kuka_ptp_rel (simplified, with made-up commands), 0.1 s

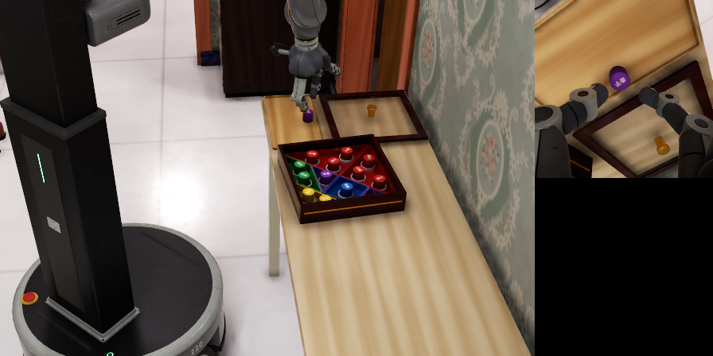R joints 46 64 13 102 -28 13 -30, 511 -289 759, 14 3 -99, 98 16 15, 35, tips 0 -31 176, 30 123 158, 0 28 178, -30 124 157. Torso joints 871. Base. Camera -956 -1279 1814, 63 49 -60, 61 -79 0

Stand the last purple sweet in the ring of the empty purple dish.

PTP_REL {A1 -0.11, A2 0.39, A3 -0.13, A4 -0.22, A5 0.02, A6 -0.22, A7 0.08}
